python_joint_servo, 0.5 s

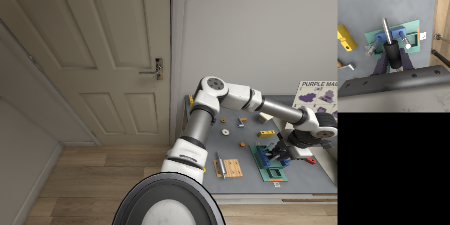R joints 16 92 99 94 89 81 -20, 491 -483 94, 0 -1 -100, -100 0 0, 31. Torso joints 684. Base. Head 0 50. Camera 247 0 671, 64 0 -77, 0 -100 0
arm.servo_j([0.282, 1.609, 1.725, 1.634, 1.545, 1.406, -0.342])
arm.gripper.move(0.031)
torso.move(0.684)
base.move(0.000, 0.000, 0.000)
head.move(0.001, 0.874)

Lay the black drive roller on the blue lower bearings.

arm.servo_j([0.285, 1.595, 1.739, 1.630, 1.561, 1.392, -0.343])
arm.gripper.move(0.000)
